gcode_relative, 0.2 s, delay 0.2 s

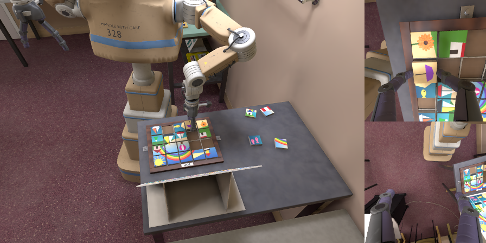R 351 -210 434, 0 0 -100, 0 100 0, 126, tips 0 -74 146, 0 74 147. L 303 305 35, -4 -1 -100, 95 31 -4, 45, tips 0 31 146, 0 -31 146. Base. Camera 1008 372 860, -65 -10 -75, -14 99 -1

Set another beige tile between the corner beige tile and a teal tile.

T2 G91 G1 X-0.4 Y0.0 Z-1.9 A0.0 B0.0 C0.0 S30.7
